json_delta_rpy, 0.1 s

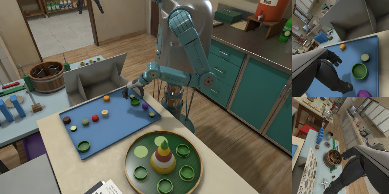R 504 35 479, 0 0 -100, 100 0 0, 96, tips 15 -12 123, 21 106 124, 4 106 125. L 285 294 86, 1 0 -100, -99 15 -1, 69, tips 15 -5 124, 22 -89 125, 4 -89 125. Base. Camera 240 1146 813, -2 -76 -65, -100 3 0

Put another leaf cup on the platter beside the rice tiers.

{"left": {"position": {"x": -0.5, "y": -7.8, "z": -8.4}, "rotation": {"roll": -0.2, "pitch": 0.0, "yaw": -1.5}}}
